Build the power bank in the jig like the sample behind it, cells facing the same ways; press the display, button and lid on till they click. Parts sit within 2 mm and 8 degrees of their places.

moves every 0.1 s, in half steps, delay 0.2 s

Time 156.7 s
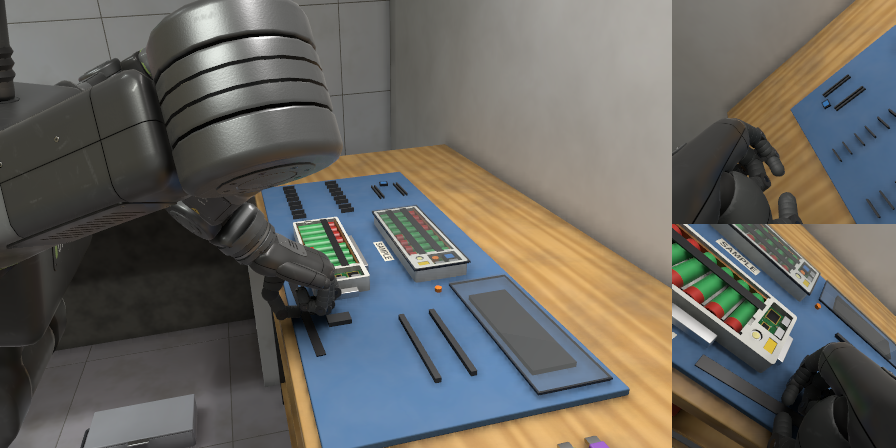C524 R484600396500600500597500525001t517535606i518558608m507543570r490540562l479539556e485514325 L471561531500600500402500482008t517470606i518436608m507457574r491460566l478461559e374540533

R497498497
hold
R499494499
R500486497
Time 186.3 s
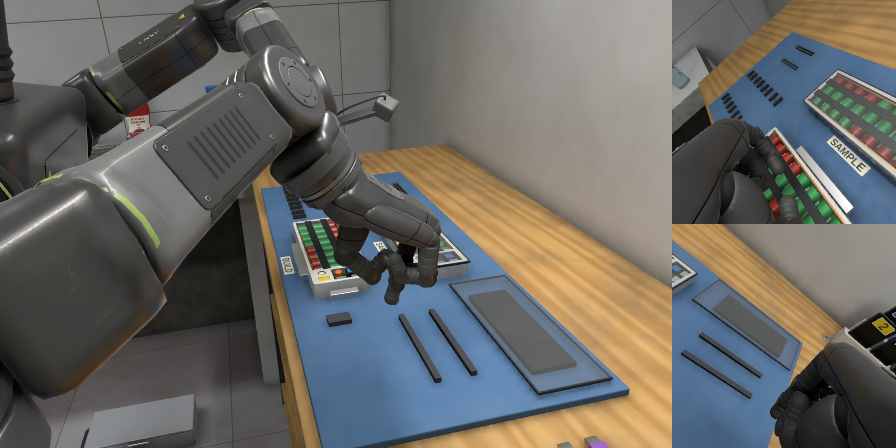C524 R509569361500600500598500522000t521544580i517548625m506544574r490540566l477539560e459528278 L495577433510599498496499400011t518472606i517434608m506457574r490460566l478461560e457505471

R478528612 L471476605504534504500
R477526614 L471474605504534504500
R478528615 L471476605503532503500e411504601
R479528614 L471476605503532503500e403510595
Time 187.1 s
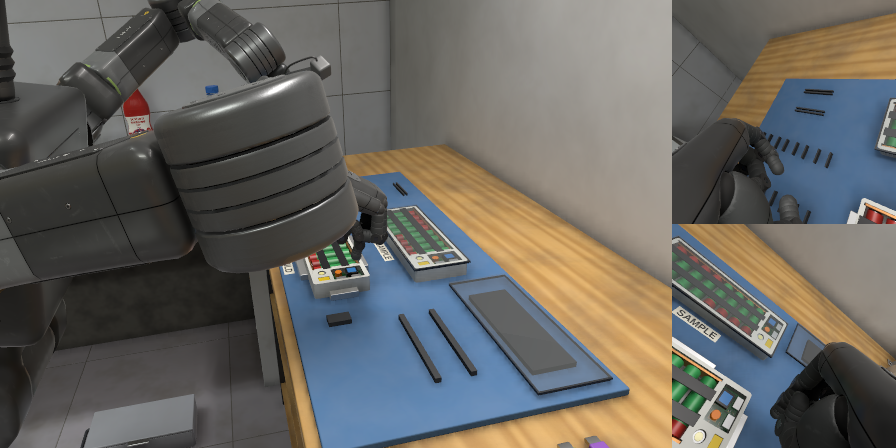C524 R501581407500600499598500522000t521544580i517548625m506544574r490540566l477539560e487522320 L484568476504600498452500412011t518472606i517434608m506457574r490460566l478461560e425503514

R497530509 L471476600504532504500e389560554
R499516496 L472476595503532503500e396564541
L476480580503526503500
L483486558503520503500
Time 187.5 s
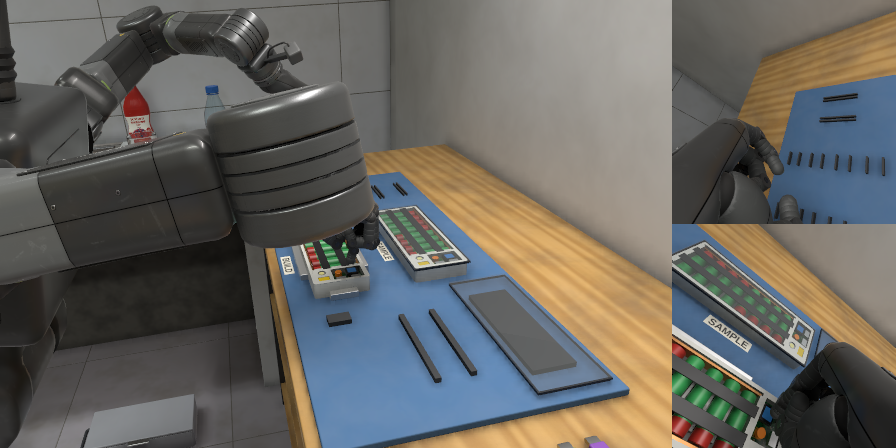C524 R500588415500600500598500521000t521544580i517548625m506544574r490540566l477539560e490526332 L478563498501600499433500425011t518472606i517434608m506457574r490460566l478461560e402515528

L491490533
L496494513501504501500
hold
L499496496
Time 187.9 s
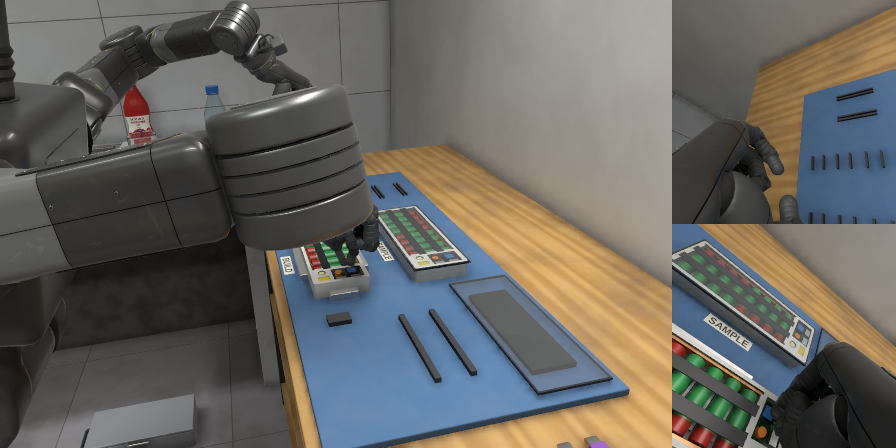C524 R500588415500600500598500521000t521544580i517548625m506544574r490540566l477539560e490526332 L476561509500600500425500434011t518472606i517434608m506457574r490460566l478461560e389524532

hold
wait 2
R499496496 L499498496
R500496494 L500496494
hold
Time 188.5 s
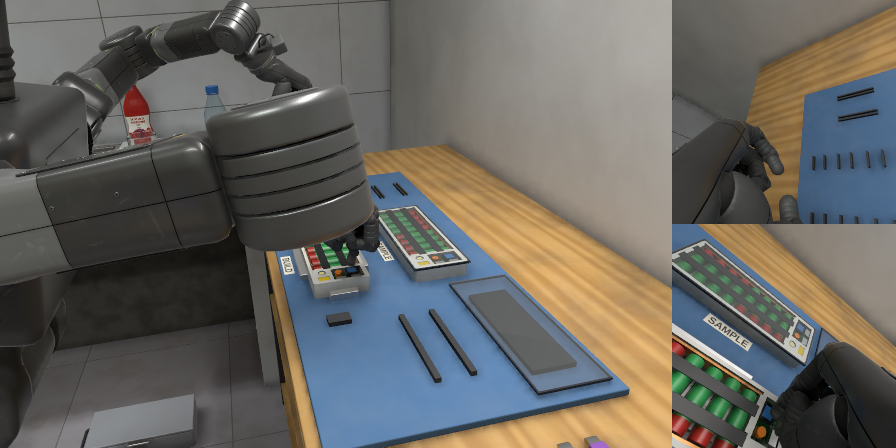C524 R500588414500600500598500521000t521544580i517548625m506544574r490540566l477539560e490526332 L476561509500600500425500434011t518472606i517434608m506457574r490460566l478461560e389524532

hold
hold
R496502499
R496506499500498500500
R496510499
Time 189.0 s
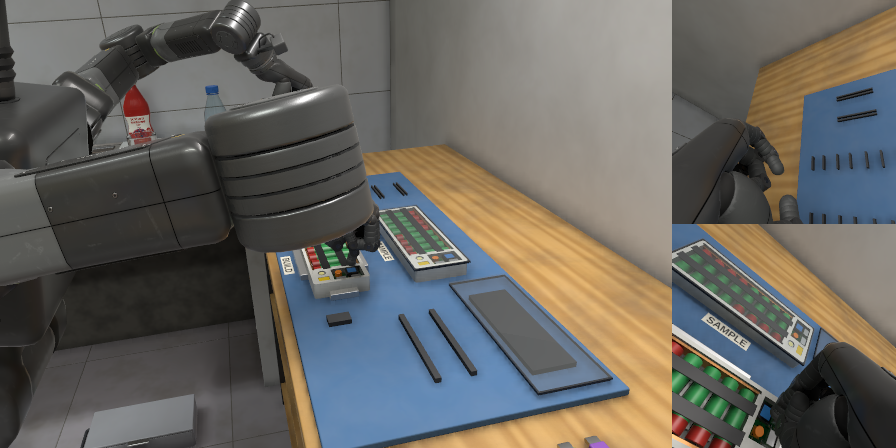C524 R500588414500600500598500521000t521544580i517548625m506544574r490540566l477539560e490526332 L476561508500600500425500434011t518472606i517434608m506457574r490460566l478461560e390524532

R497508497
R497506497
R499504499
hold
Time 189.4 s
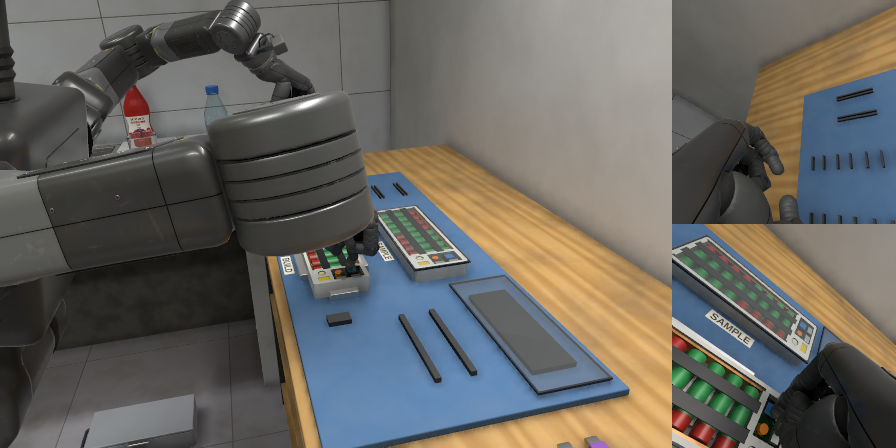C524 R499590414500600500598500522000t521544580i517548625m506544574r490540566l477539560e491527332 L476561508499600500425500434011t518472606i517434608m506457574r490460566l478461560e390524532

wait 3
R500502497
hold
hold
R500502497
hold
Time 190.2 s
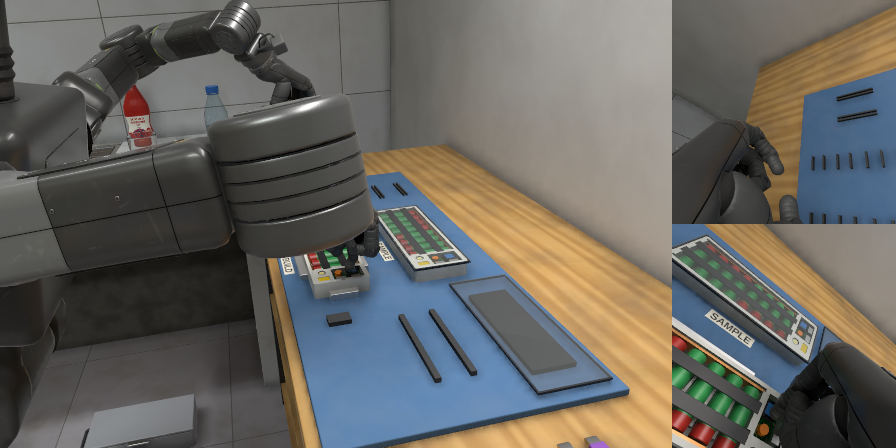C524 R500590414500600500598500522000t521544580i517546624m506544574r490540566l477539560e491527332 L476561508500600500425500434011t518472606i517434608m506457574r490460566l478461560e390524532

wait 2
R499500496i500503501
hold
R500498497
R500496497i499504501
R499490499
R499486499i499503501
R499488499i500499500 L497498497
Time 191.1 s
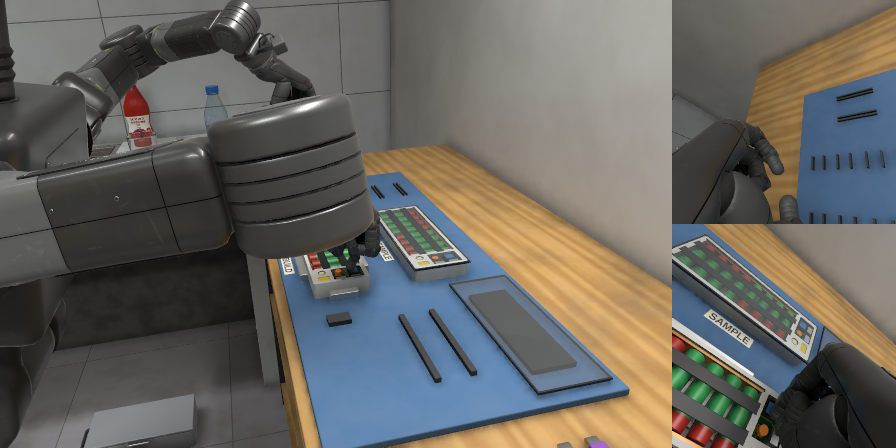C524 R500590414500600500598500522000t521544580i518548624m506544574r490540566l477539560e491527331 L476561508499600500425500434011t518472606i517434608m506457574r490460566l478461560e390524532

hold
hold
hold
R500502497
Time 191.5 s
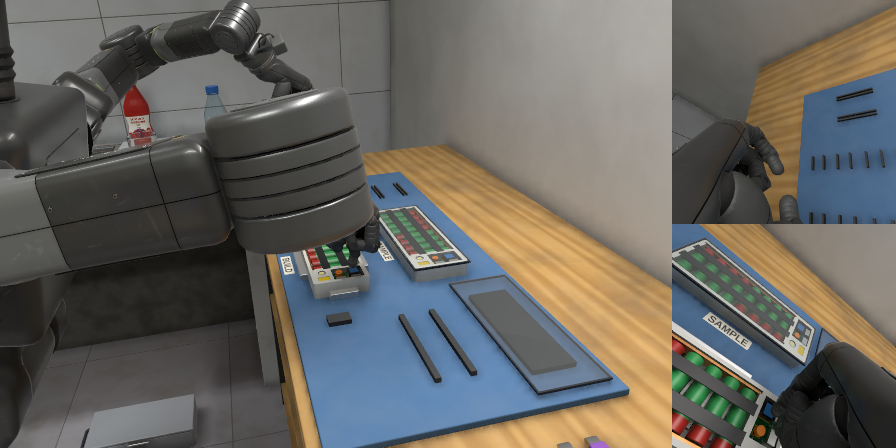C524 R500588414500600500598500522000t521544580i517549625m506544574r490540566l477539560e490526331 L476561508500600500425500434011t518472606i517434608m506457574r490460566l478461560e389524532

R500508497
R499514496
R499516496
R499514499
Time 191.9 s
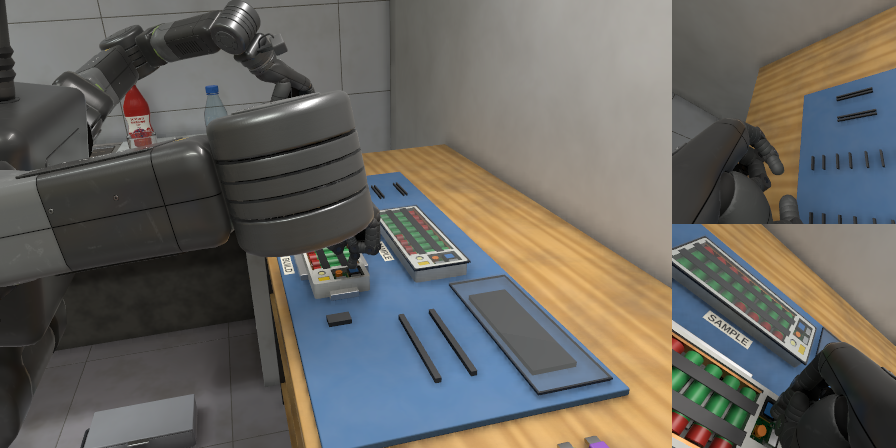C524 R500590414500600500598500522000t521544580i517548625m506544574r490540566l477539560e490527331 L476561508500600500425500434011t518472606i517434608m506457574r490460566l478461560e389524532

R497520497
R497522497
R494524497
R494526497i499504501
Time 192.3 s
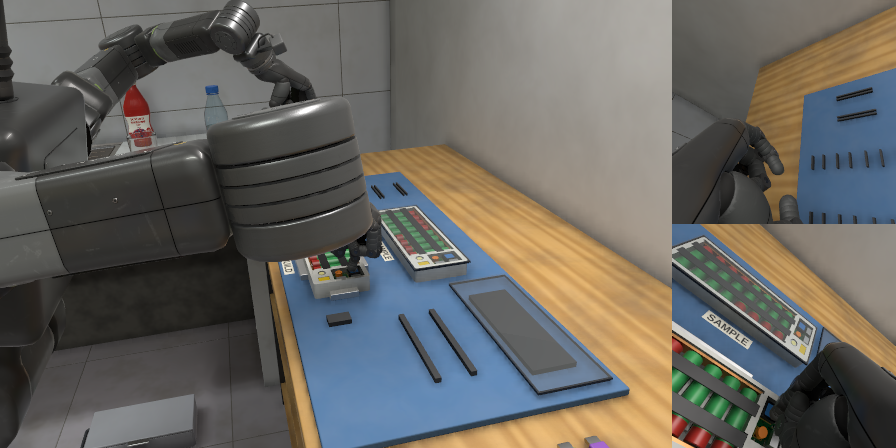C524 R501590414501600501598499521000t521544580i518546624m506544574r490540566l477539560e491528331 L475561508500600500425500434011t518472606i517434608m506457574r490460566l478461560e390524532

R493528496
hold
Ri499504502
hold
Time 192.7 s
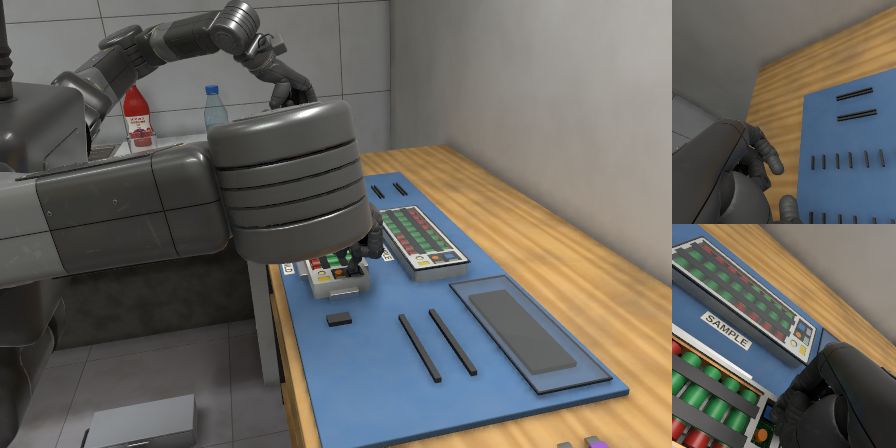C524 R501591414502600501598498521000t521544580i518544623m506544574r490540566l477539560e491528331 L475561508500600500425500434011t518472606i517434608m506457574r490460566l478461560e390524532

Ri499505502
hold
R500498497500500500500i499507502
R496494499497500503500
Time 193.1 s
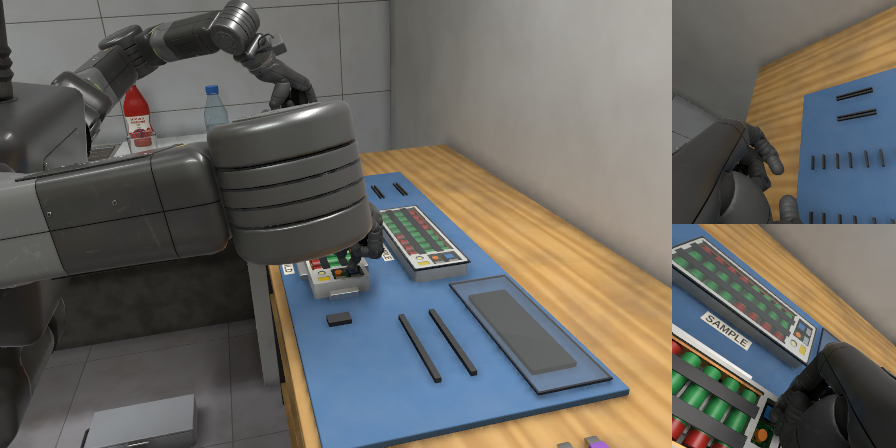C524 R501591414502600501598498521000t521544580i518544623m506544574r490540566l477539560e491528331 L475561508500600500425500434011t518472606i517434608m506457574r490460566l478461560e390524532

R491488497i499506502
R482484496i499505502
R476480493i500499500
R470484493
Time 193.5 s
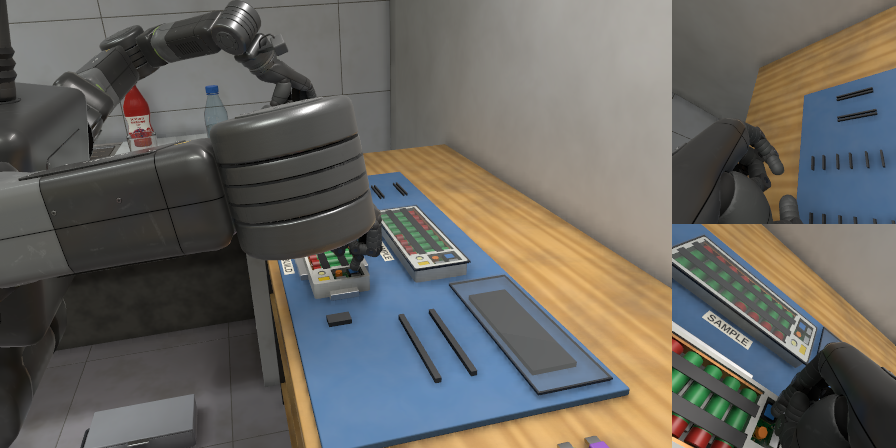C524 R500590414500600500598500521000t521544580i517551625m506544574r490540566l477539560e491527332 L476561509499600500425500434011t518472606i517434608m506457574r490460566l478461560e390524532

R469490495
R480496498i500498500
R491498497
hold
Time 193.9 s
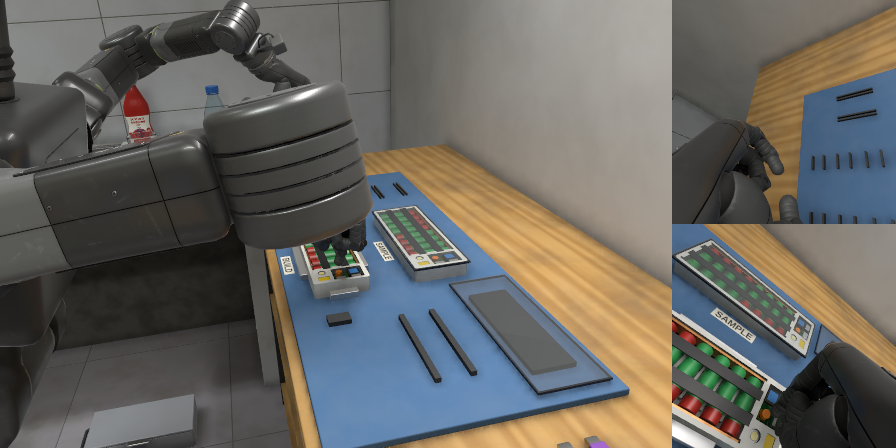C524 R494587413501600500598499521000t521544580i517549625m506544574r490540566l477539560e490525332 L476561508500600500425500434011t518472606i517434608m506457574r490460566l478461560e389524532

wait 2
R500502497
R501510499
R501516499
R501516499
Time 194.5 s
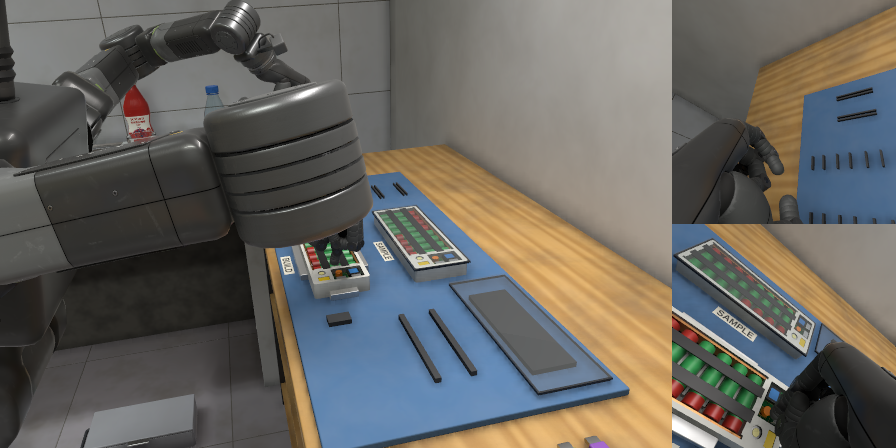C524 R494587413500600500598500521000t521544580i517547624m506544574r490540566l477539560e490525332 L476561508500600500425500434011t518472606i517434608m506457574r490460566l478461560e390524532

R500514497
R500514497
R497516497
R497520497499500501500
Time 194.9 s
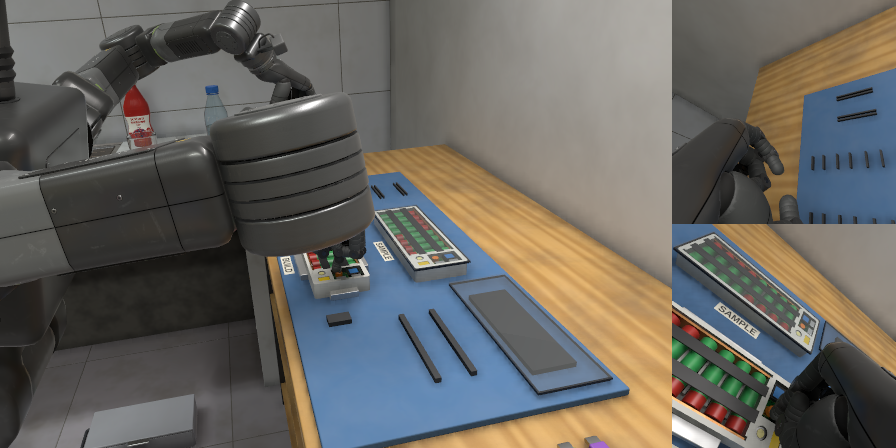C524 R495590413501600500598499521000t521544580i518546624m506544574r490540566l477539560e491527332 L476561508500600500425500434011t518472606i517434608m506457574r490460566l478461560e390524532

R496524496i500503501
R496526496
Ri499506502
R493526496i499507502
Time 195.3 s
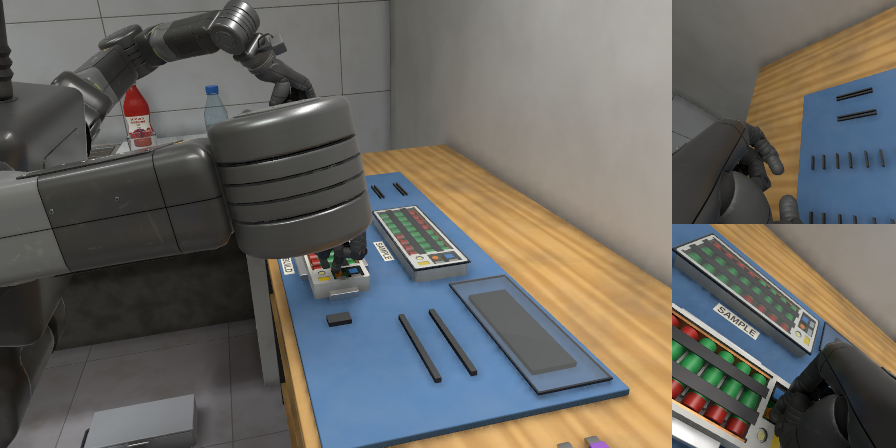C524 R495591413502600501598498521000t521544580i518544623m506544574r490540566l477539560e491528332 L475561508500600500425500434011t518472606i517434608m506457574r490460566l478461560e390524532

Ri498508503
Ri498509503
Ri498510503
Ri499507502
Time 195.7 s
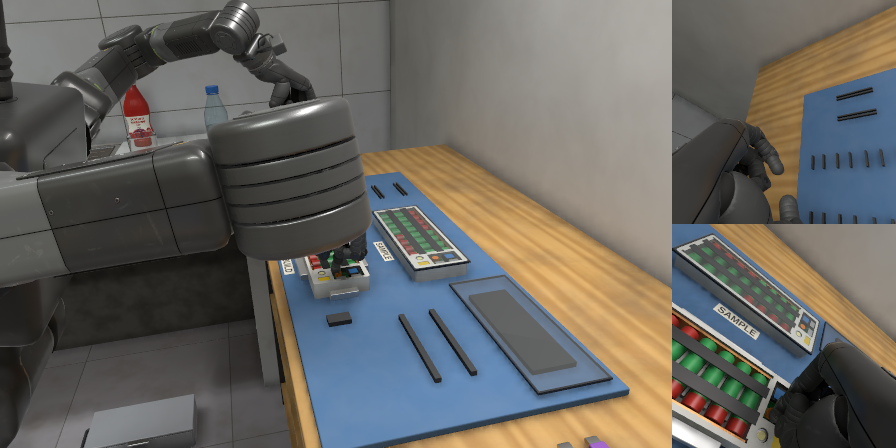C524 R495591413502600501598498521000t521543581i518543623m506544574r490540566l477539560e491528332 L475561508500600500425500434011t518472606i517434608m506457574r490460566l478461560e390524532

R501500499500500500500i498508503
R500498497497500503500
R497496497i498508503
R493488496i499507502
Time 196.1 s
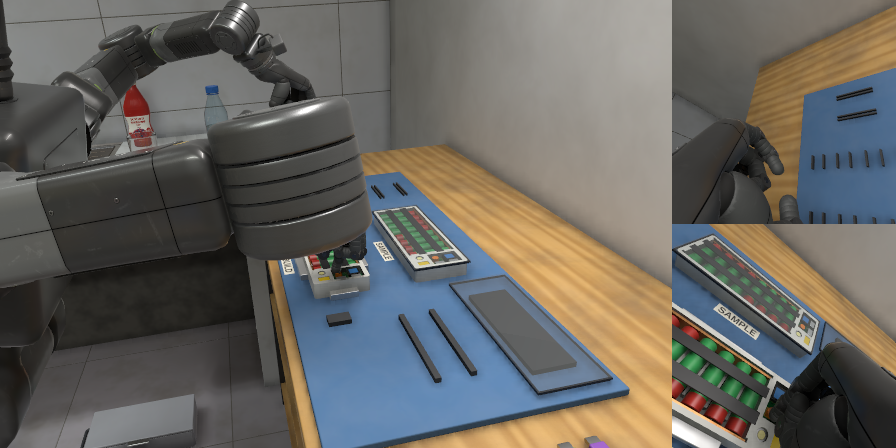C524 R495590413501600501598498521000t521544580i517546624m506544574r490540566l477539560e491528332 L475561508500600500425500434011t518472606i517434608m506457574r490460566l478461560e390524532

R494476494i499506502
R497478497i500501500
Ri500498499
R499498499i501496499
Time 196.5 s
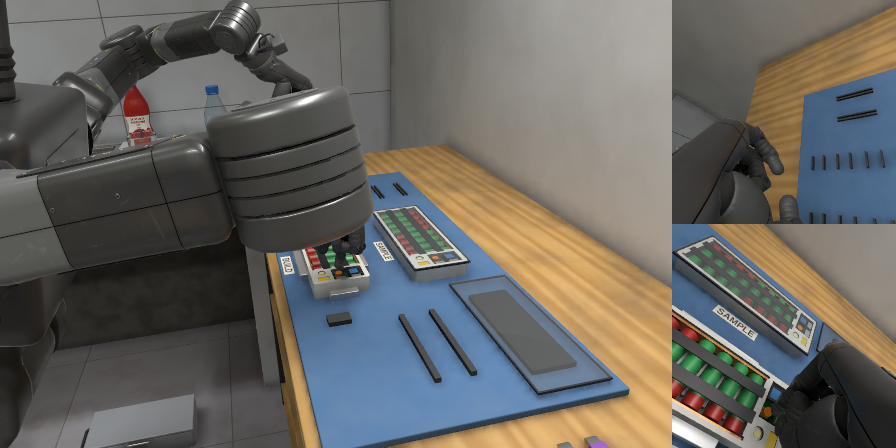C524 R495588413500600500598500521000t521544580i517552626m506544574r490540566l477539560e490526332 L476561508500600500425500434011t518472606i517434608m506457574r490460566l478461560e390524532

Ri501496499
Ri500498500
Rt500500502i500502500
Rt499498518i499517504m500501511
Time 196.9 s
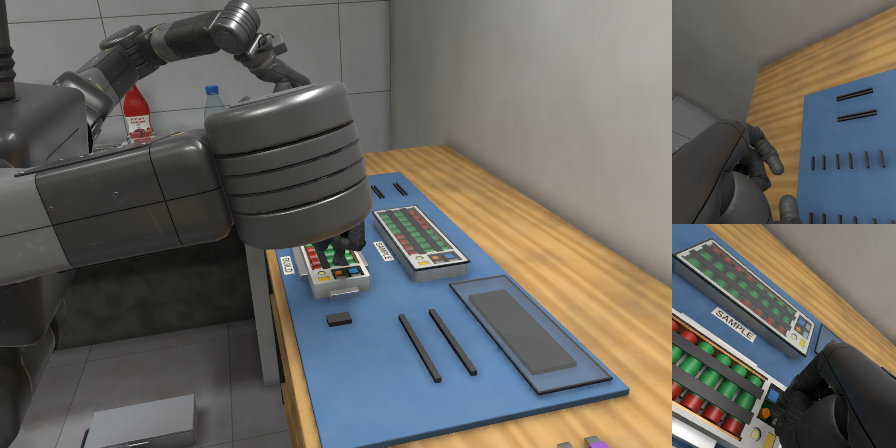C524 R495587413500600500598500521000t521544580i517548625m506544574r490540566l477539560e490526332 L476561508500600500425500434011t518472606i517434608m506457574r490460566l478461560e390524532

Rt497481538i500537504m499513533
Rt495458541i504550501m499543548l501500500
Rt495448524i505542496m501557537
Rt497463506i506527495m502547516
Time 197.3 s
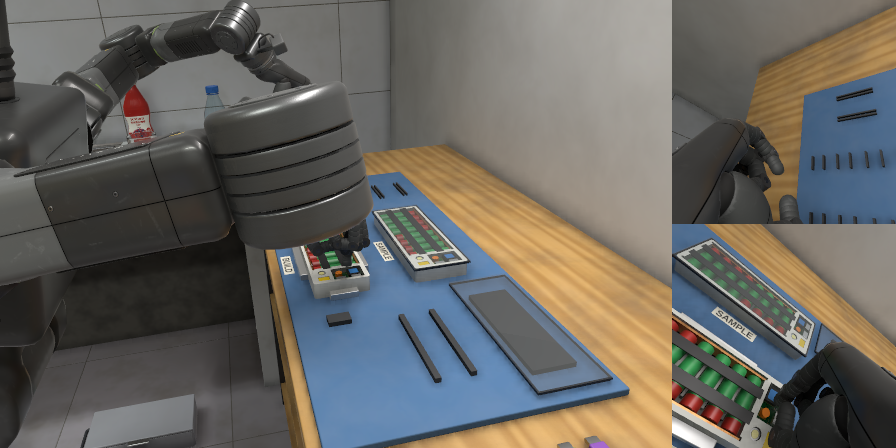C524 R495587413500600500598500521009t519536609i517571629m505549598r490540566l477539560e490526332 L476561508500600500425500434011t518472606i517434608m506457574r490460566l478461560e389524532

Rt499482498m501526502
Rt500493498m500510499
hold
hold
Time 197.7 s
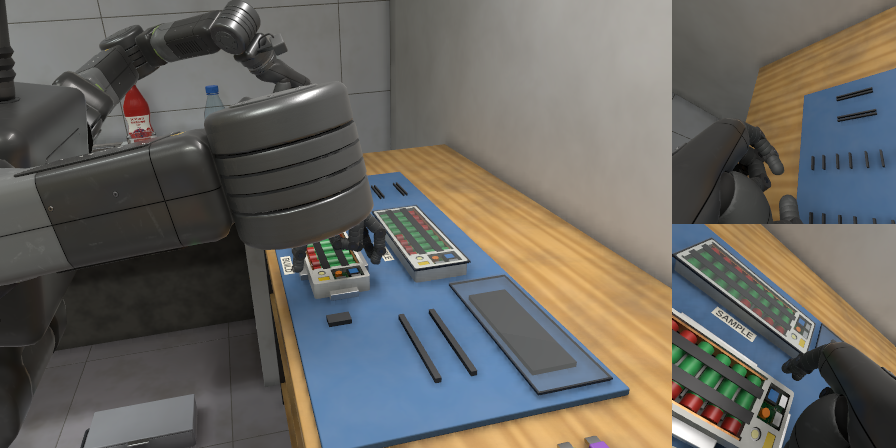C524 R495587413500600500598500521096t515490624i523603625m506604626r490540566l478539560e490526332 L476561508500600500425500434011t518472606i517434608m506457574r490460566l478461560e389524532

Rt500499500
hold
hold
R501498496
R515498490
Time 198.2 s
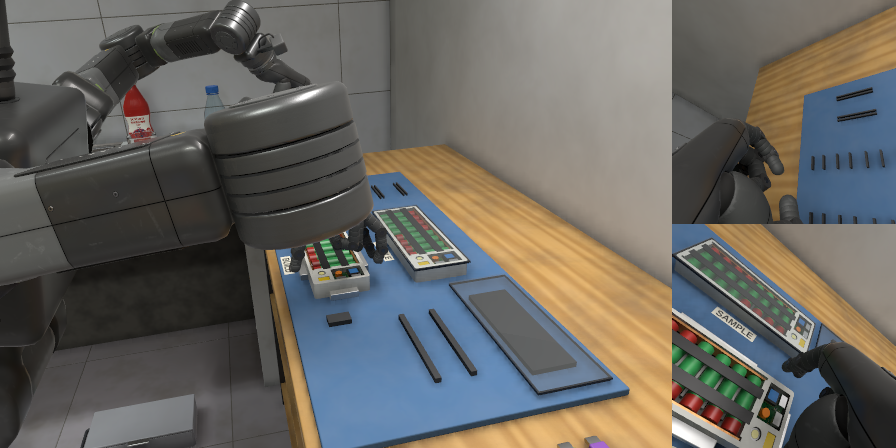C524 R495587413500600500598500521096t515487623i523603625m506607625r490540566l478539560e490526332 L476561508500600500425500434011t518472606i517434608m506457574r490460566l478461560e389524532

R532498481
R559498465
R583498455
R599498446
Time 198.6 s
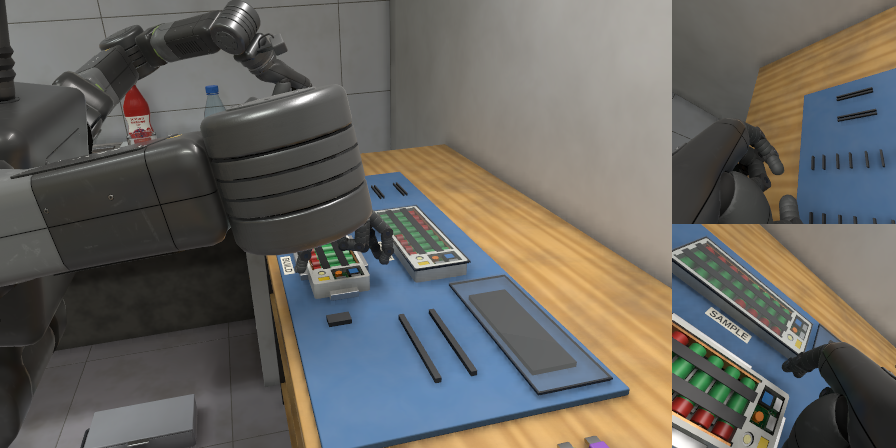C524 R498587412500600500598500521096t515488623i523603625m506607625r490540566l478539560e490526329 L476561508500600500425500434011t518472606i517434608m506457574r490460566l478461560e390524532

R602498443
R602498443
R601498444
R604498444
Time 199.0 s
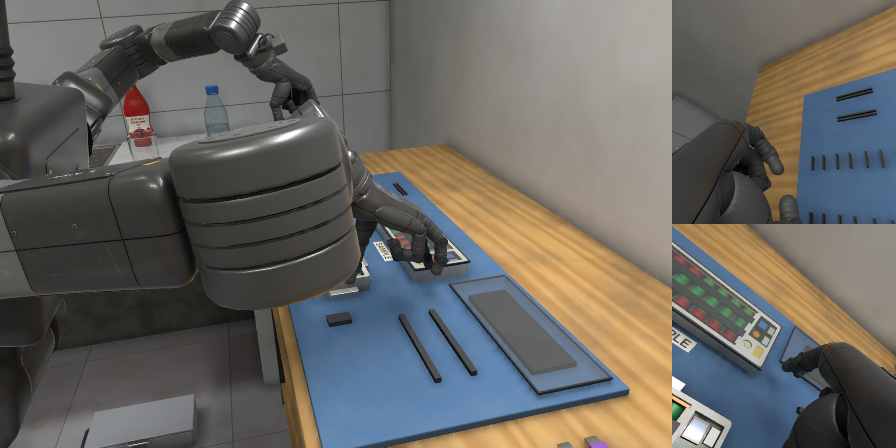C524 R516587402500600500598500521096t515488623i523604625m506607625r490540566l478539560e487528317 L476561508500600500425500434011t518472606i517434608m506457574r490460566l478461560e390524532

R604498444
R601498444
R591500449
R562512465
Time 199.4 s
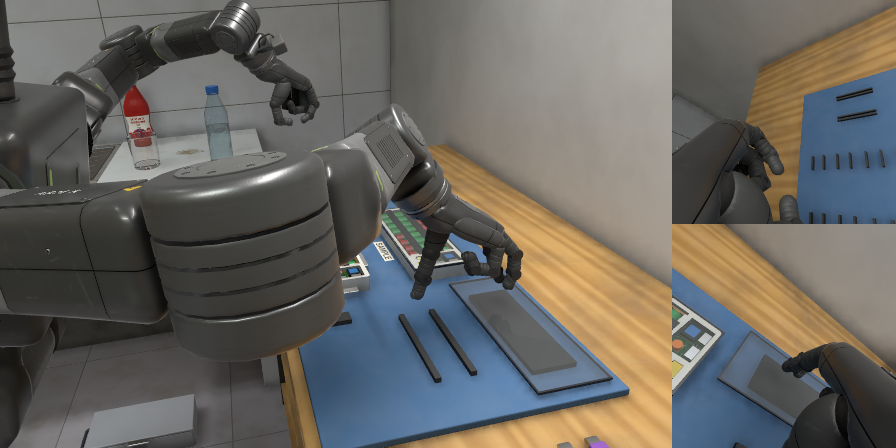C524 R538587391500600500598500521096t515488623i523604625m506607625r490540566l478539560e485531311 L476561508500600500425500434011t518472606i517434608m506457574r490460566l478461560e389524532

R527522484
R504520496
hold
R499500499
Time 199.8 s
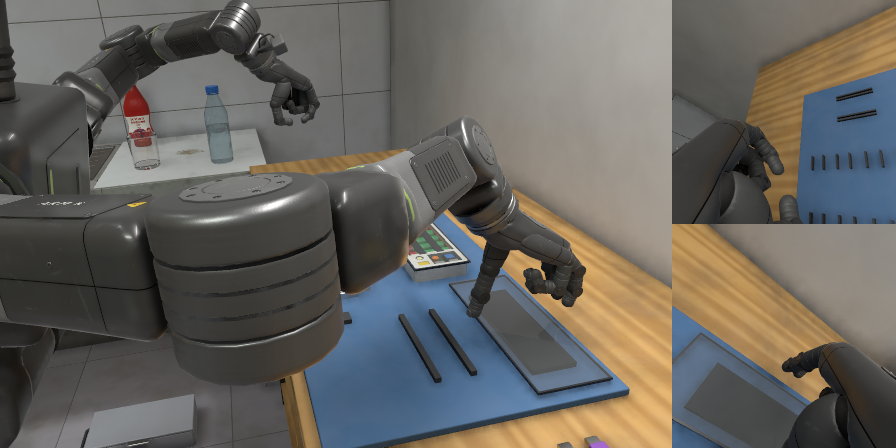C524 R551590384500600500598500521096t515488623i523604625m506607625r490540566l478539560e486534311 L476561508499600500425500434011t518472606i517434608m506457574r490460566l478461560e389524532

hold
hold
R499508499e501498504
R499518501
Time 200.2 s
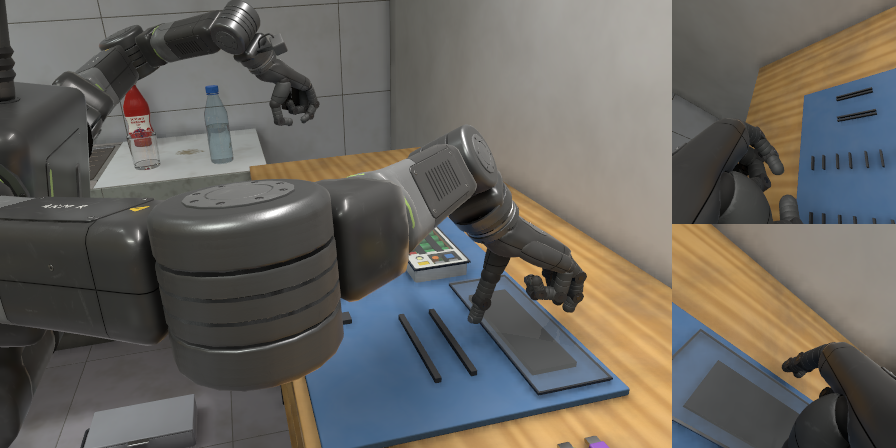C524 R551591384500600500598500521096t515488623i523604625m506607625r490540566l478539560e486534311 L476561508500600500425500434011t518472606i517434608m506457574r490460566l478461560e389524532

R499522501500502500500
R499522499
hold
R499502499
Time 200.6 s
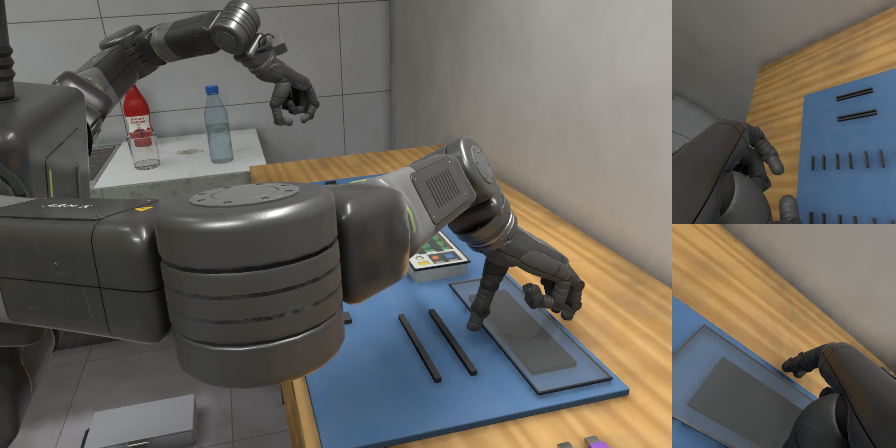C524 R551595384500600500598500520096t515488623i523604625m506607625r490540566l478539560e486535311 L476561508500600500425500434011t518472606i517434608m506457574r490460566l478461560e389524532

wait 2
Rt500505501i500496500m500494500
Ri500496500
Rt500504501m500494500
Rt500507500m500494500
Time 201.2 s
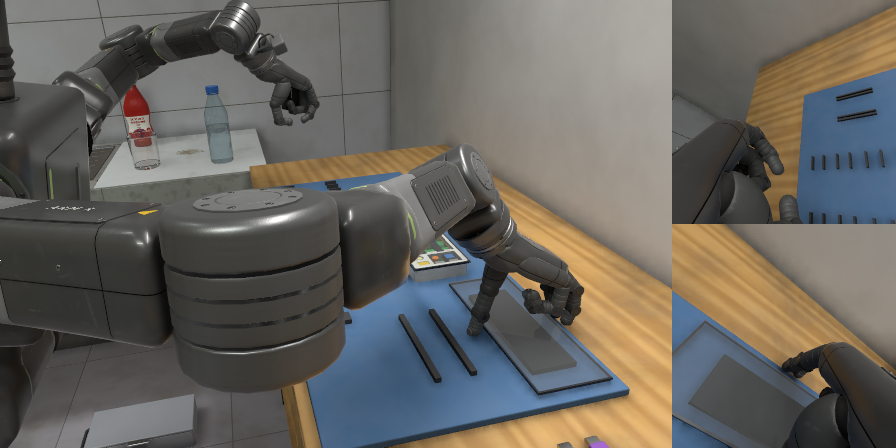C524 R551596384500600500598500520096t515489623i523602625m506605625r490540566l478539560e486536312 L476561508500600500425500434011t518472606i517434608m506457574r490460566l478461560e389524532

R497500497m500499500
Rt500505500i501503499
Rt500502501i501504499m500498501
Rt500506502i500501500m500495501r500500498l501501498
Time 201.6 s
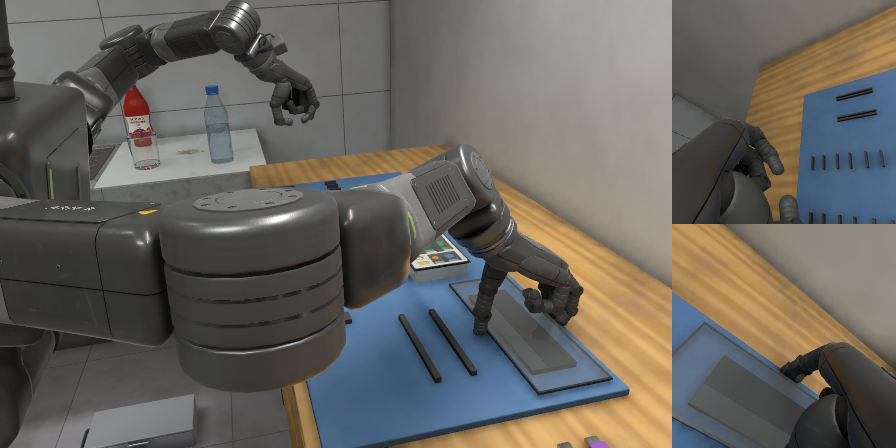C524 R551596384500600500598500520087t515496624i523597627m506599625r490540566l478539560e486536311 L476561508500600500425500434011t518472606i517434608m506457574r490460566l478461560e389524532

Rt500511502i500498501m500492501r500500497l501501497
Ri500498500m500493500r500500497
Rm500493500r500500497l501500497
Rt500509501i500497501m500493500r500500497
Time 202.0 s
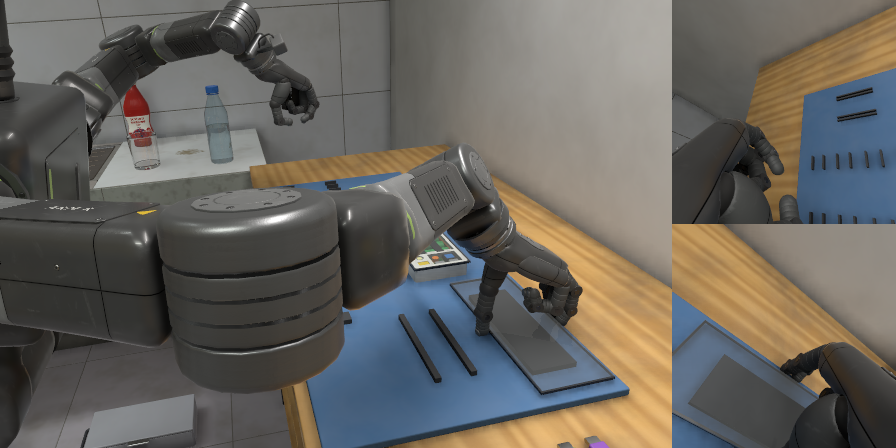C524 R551596384501600500598499520085t515499625i524599626m506599625r490540564l479539558e486536311 L476561508500600500425500434011t518472606i517434608m506457574r490460566l478461560e389524532

Rm500492500l501500498
Rr500501497l500500498
hold
Rr500501497l500500498
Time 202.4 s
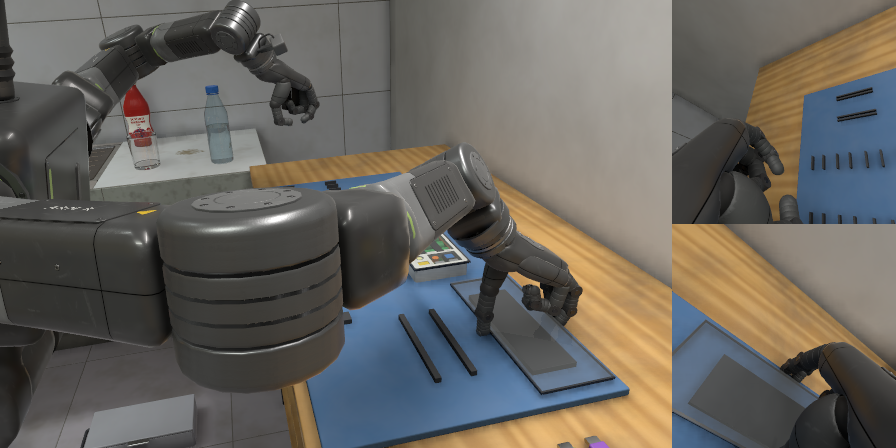C524 R551596384500600500598500520084t515500625i524599626m506598625r490540561l479539555e486536311 L476561508499600500425500434011t518472606i517434608m506457574r490460566l478461560e389524532

hold
Rr500501498l500501498
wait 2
Rr499501499l500501499
hold
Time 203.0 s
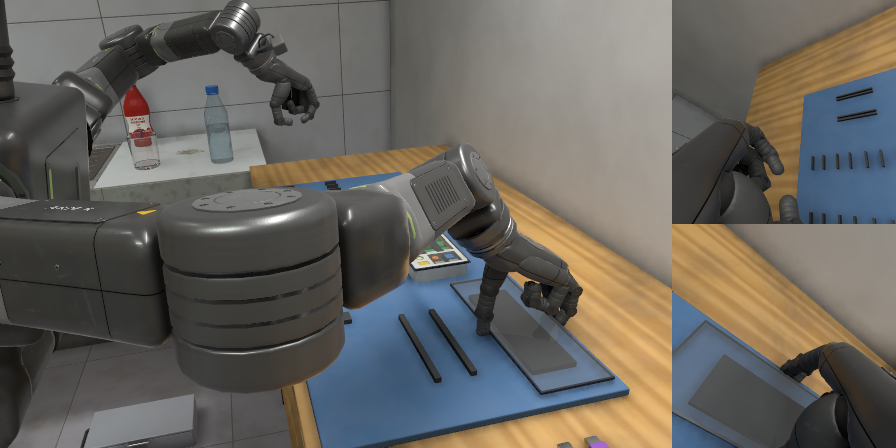C524 R551596384500600500598500520084t515500625i524599626m506598625r490542556l478541551e486536311 L476561508500600500425500434011t518472606i517434608m506457574r490460566l478461560e389524532

hold
R499484499
R493466502
R476446519
R453442538
R430458558
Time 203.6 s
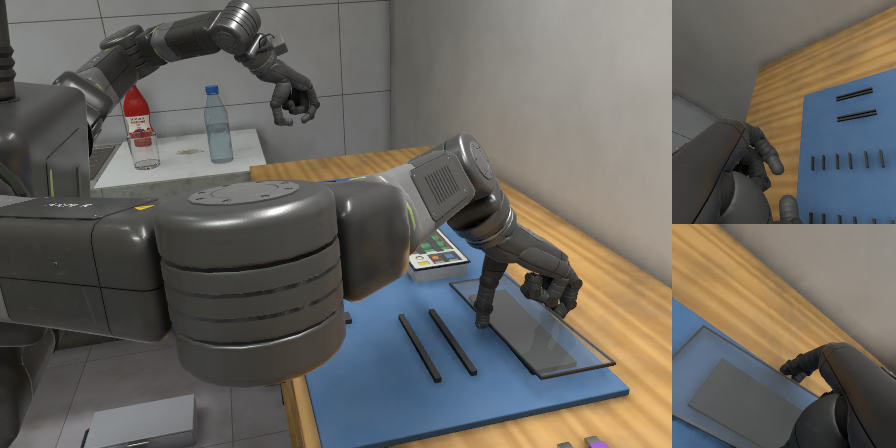C524 R551592384500600500598500520083t515499625i524599627m506598625r489543556l478541551e486534311 L476561508499600500425500434011t518472606i517434608m506457574r490460566l478461560e389524532

R416482569
R411498575501498501500
R409500574
R409498574e514484555
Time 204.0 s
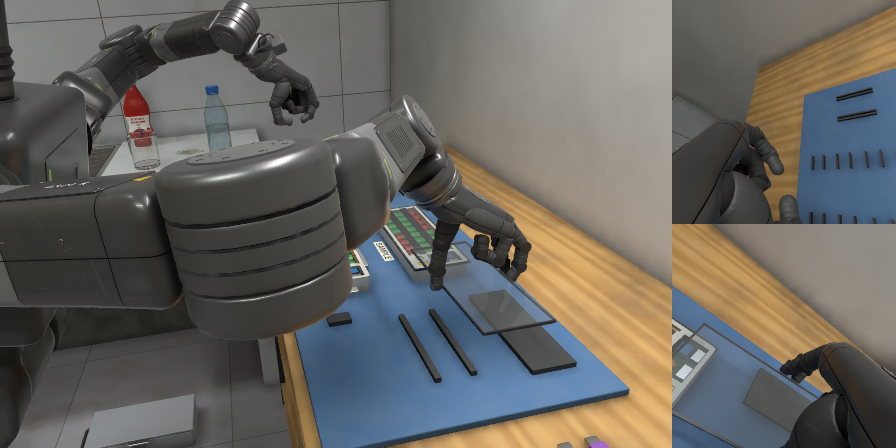C524 R536585396500600500598500520083t515499625i524599627m506598625r489543556l478541551e487530315 L476561508500600500425500434011t518472606i517434608m506457574r490460566l478461560e389524532

R409498574
R411498572
R409498574
R409498574
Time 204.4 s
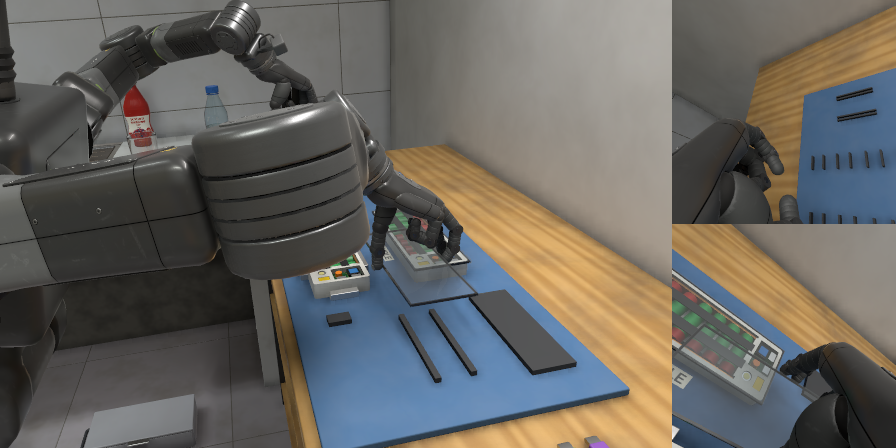C524 R519586412500600500598500521083t515499625i524599627m506598625r489543556l478541551e489527325 L476561508499600500425500434011t518472606i517434608m506457574r490460566l478461560e389524532

R411498572
R412500571
R418502565
R443514545
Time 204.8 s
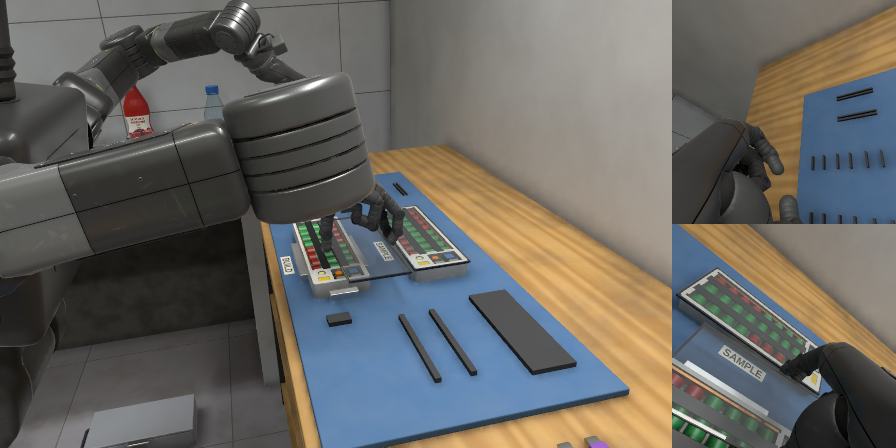C524 R501586427500600500598500521083t515499625i524599627m506598625r489543556l478541551e491526342 L476561508500600500425500434011t518472606i517434608m506457574r490460566l478461560e389524532

R472524520
R492520503
hold
hold
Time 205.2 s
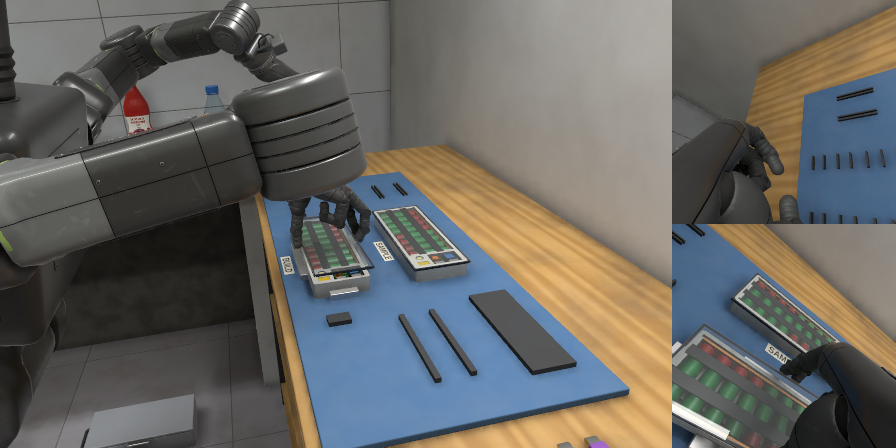C524 R491589435500600500598500521083t515499625i524599627m506598625r489543556l478541551e490527355 L476561509500600500425500434011t518472606i517434608m506457574r490460566l478461560e390524532

hold
hold
R497498497504500501500
R496500496507502501500
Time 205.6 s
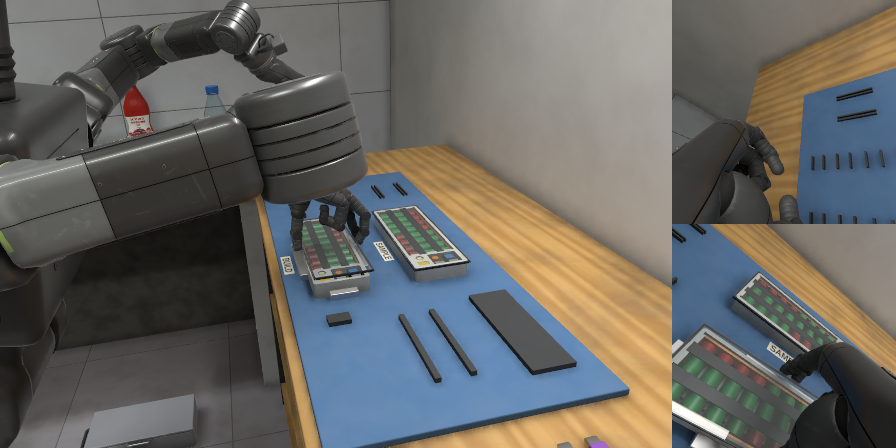C524 R491590435500600500598500521083t515499625i524599627m506598625r489543556l478541551e491527355 L476561508500600500425500434011t518472606i517434608m506457574r490460566l478461560e390524532

R496502496
R497504497
hold
R499500499
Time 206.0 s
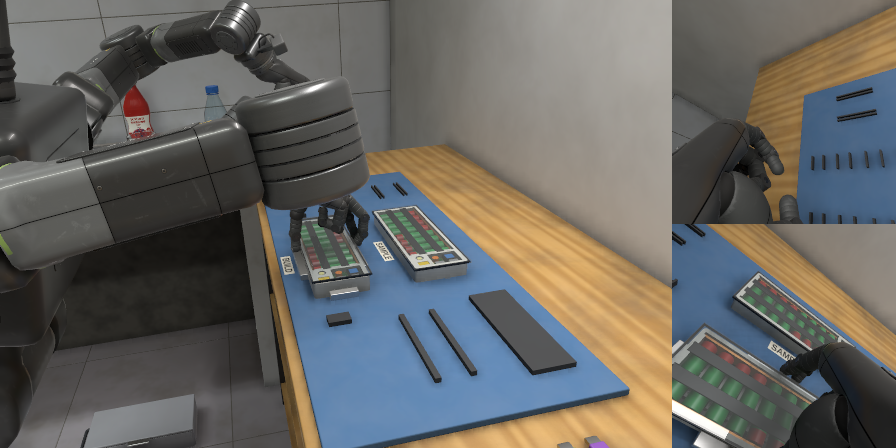C524 R490590435499600503598500520083t515499625i524599627m506598625r489543556l478541551e491528354 L476561508500600500425500434011t518472606i517434608m506457574r490460566l478461560e390524532

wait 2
Rt500505500i500499500m500497500
R500496497t500499500i500501500m500499500
Rm500501500
Rt500499500i500502499m500502500
Rt500499500m500503500
R497496497t500498500m500503500
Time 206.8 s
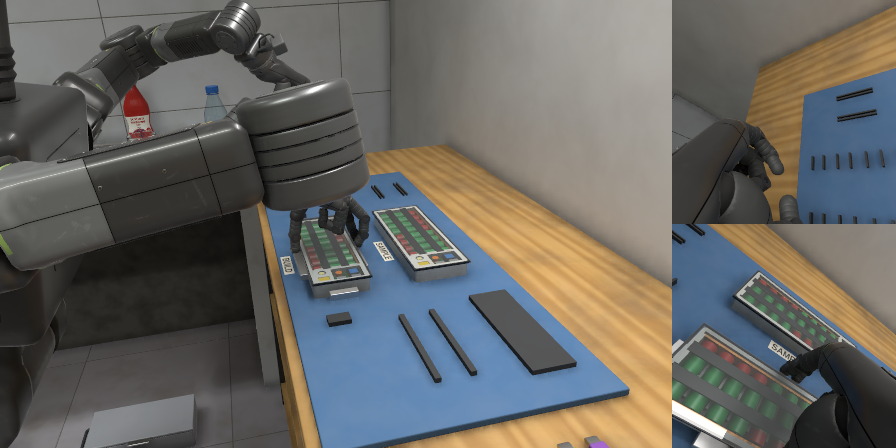C524 R490591435499600503598500520086t515497625i524599627m506598625r489543556l478541551e491528354 L476561508499600500425500434011t518472606i517434608m506457574r490460566l478461560e390524532

R497490497t500497500m500503500
R497484497i500503499
R499480499i500504499
R499480499
Rt500497499i500505498m500503500r500500503l500500503
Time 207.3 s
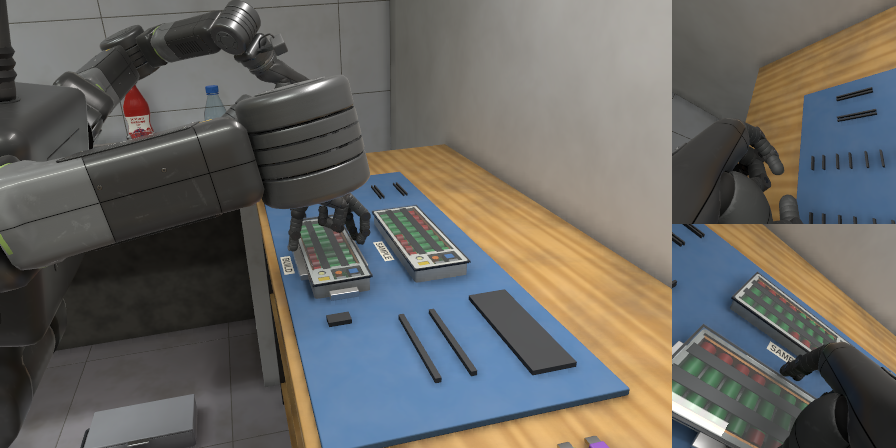C524 R490589435499600503598500520091t515494625i523597627m506602625r489543556l478541551e491527354 L476561508499600500425500434011t518472606i517434608m506457574r490460566l478461560e390524532

R500494497i500504499r500499504l500499503
Rt500496499m500502500r501498507l501498506
Rr500499504l501499503
Rr500501504l500500503
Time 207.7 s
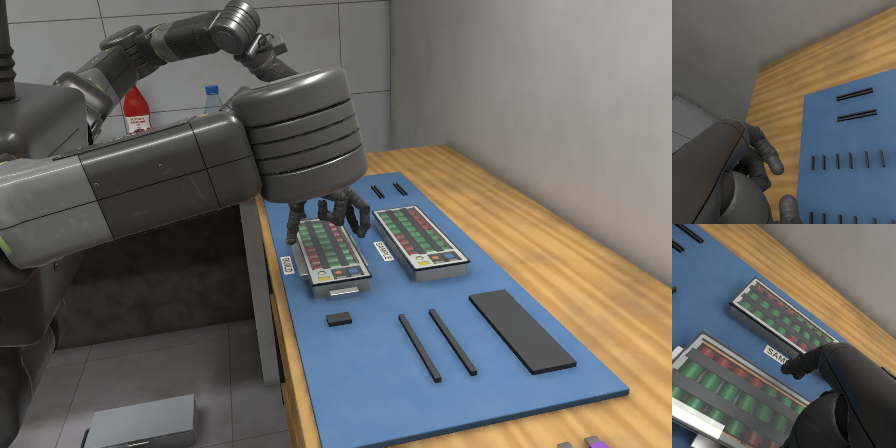C524 R490587435499600503598500520095t515492624i523601626m506605625r489542558l478541553e491526354 L476561508500600500425500434011t518472606i517434608m506457574r490460566l478461560e390524532

Rt505502501i501504499r500501501l500501501
Rt533523501i501515494m500508499r500500506l500500502
Rt556553489i502524487m499525494r499507535l500498513
Rt553579468i503533476m499534488r495546556l494518540
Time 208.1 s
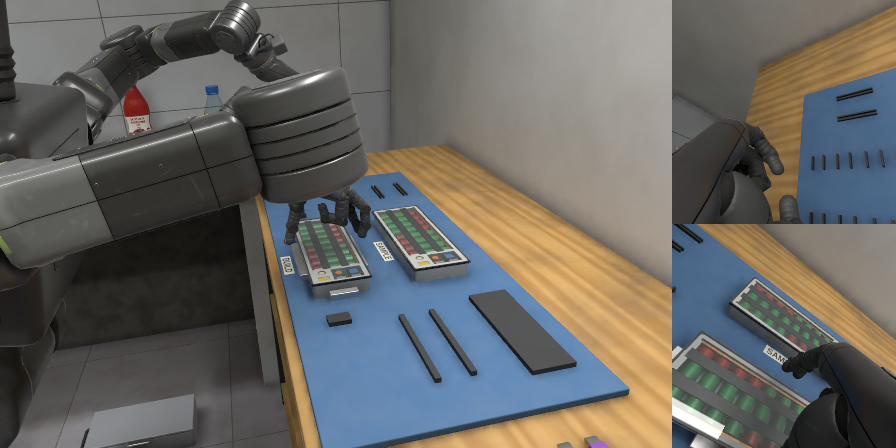C524 R490587435499600503598500520096t516490624i524604625m506605625r490542564l478540557e491526354 L476561508499600500425500434011t518472606i517434608m506457574r490460566l478461560e390524532

Rt516587454i502524481m498532485r493591536l484560540
Rt487564462i501513488m499521487r494591502l481578516
Rt478534480i500505494m499512489
Rt490509496i499499501m500504495r500517488l496523488
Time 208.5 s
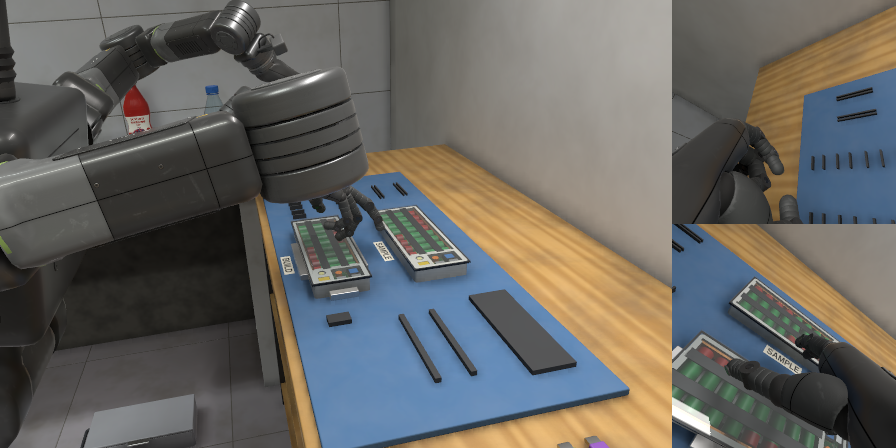C524 R490587435499600503598500520056t580568595i527637604m505640614r486585621l473558599e491526354 L476561508500600500425500434011t518472606i517434608m506457574r490460566l478461560e390524532

Rt496495505i493478518m499479514r500494504
Rt493480512i490445529m499430516r502451517l501483509
Rt481467511i493420522m501401483r505411494l511442507
Rt470457501i497431507m502422454r507417461l516426478
